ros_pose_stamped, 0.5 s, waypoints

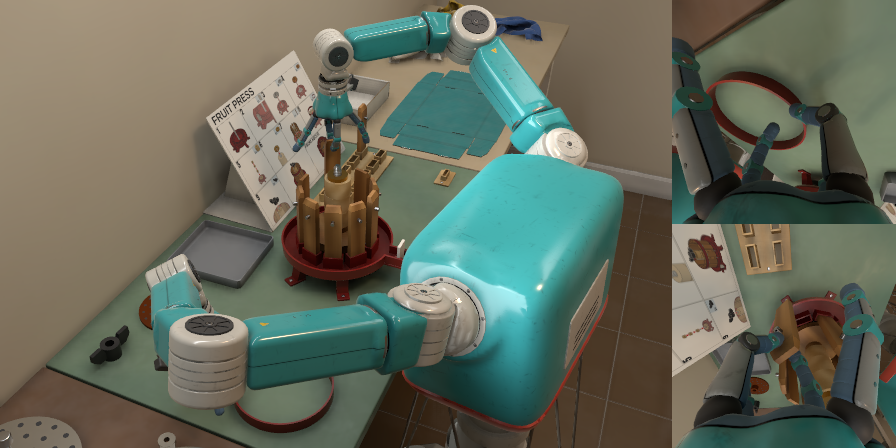R 504 -159 1002, 1 0 -100, -76 65 -1, 5, tips 0 -9 122, 76 0 121, 0 10 123, -80 0 120. L 369 352 833, -29 -18 -94, 79 52 -34, 20, tips 0 17 123, 96 0 108, 0 -16 123, -93 0 111. Base. Camera -257 950 1760, 45 -67 -59, -83 -56 0
right_pose: {position: {x: 0.5044, y: -0.1586, z: 1.0021}, orientation: {x: -0.416, y: 0.909, z: -0.002, w: 0.003}}
right_gripper: {position: 0.0055}
right_thumb: {thumb_x: 0.0000, thumb_y: -0.0090, thumb_z: 0.1225}
right_index: {index_x: 0.0759, index_y: 0.0000, index_z: 0.1213}
right_middle: {middle_x: 0.0000, middle_y: 0.0098, middle_z: 0.1228}
right_ring: {ring_x: -0.0802, ring_y: 0.0000, ring_z: 0.1205}
left_pose: {position: {x: 0.3685, y: 0.3518, z: 0.8332}, orientation: {x: -0.468, y: -0.867, z: 0.150, w: 0.084}}
left_gripper: {position: 0.0198}
left_thumb: {thumb_x: 0.0000, thumb_y: 0.0169, thumb_z: 0.1231}
left_index: {index_x: 0.0963, index_y: 0.0000, index_z: 0.1083}
left_middle: {middle_x: 0.0000, middle_y: -0.0163, middle_z: 0.1230}
left_ring: {ring_x: -0.0930, ring_y: 0.0000, ring_z: 0.1114}
base: {forward: 0.0000, left: 0.0000, turn_left: 0.000}

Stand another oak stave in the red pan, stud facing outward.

right_pose: {position: {x: 0.4914, y: -0.0916, z: 1.0050}, orientation: {x: -0.533, y: 0.846, z: -0.002, w: 0.002}}
right_gripper: {position: 0.0000}
right_thumb: {thumb_x: 0.0000, thumb_y: 0.0128, thumb_z: 0.1066}
right_index: {index_x: 0.0755, index_y: 0.0000, index_z: 0.1215}
right_middle: {middle_x: 0.0000, middle_y: -0.0219, middle_z: 0.0960}
right_ring: {ring_x: -0.0843, ring_y: 0.0000, ring_z: 0.1176}
left_pose: {position: {x: 0.3686, y: 0.3518, z: 0.8329}, orientation: {x: -0.468, y: -0.867, z: 0.151, w: 0.084}}
left_gripper: {position: 0.0196}
left_thumb: {thumb_x: 0.0000, thumb_y: 0.0165, thumb_z: 0.1227}
left_index: {index_x: 0.0967, index_y: 0.0000, index_z: 0.1081}
left_middle: {middle_x: 0.0000, middle_y: -0.0167, middle_z: 0.1231}
left_ring: {ring_x: -0.0966, ring_y: 0.0000, ring_z: 0.1079}
